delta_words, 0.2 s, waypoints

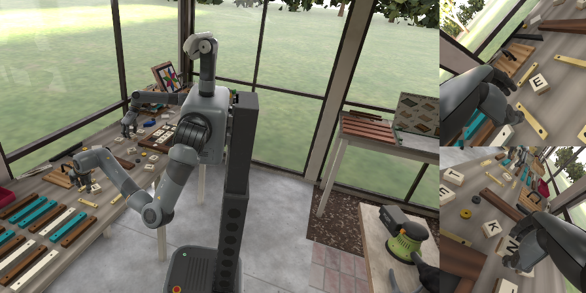R -468 813 1452, 1 100 1, -47 1 -88, 35, tips 17 21 123, 26 72 124, 6 72 124, -13 41 61. L -532 809 949, 0 100 0, 76 0 -65, 45, tips 17 -16 124, 26 -77 125, 6 -78 125, -13 -40 67. Base. Camera 1744, 4 51 86, 100 -8 0

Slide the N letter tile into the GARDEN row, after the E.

R right 26 away 27 cw 18 close 14t502519496i499491498m500490497r500501497 L right 0 tipaway 0 open 1t500501500i500500500m500501500r500500500 B500500500
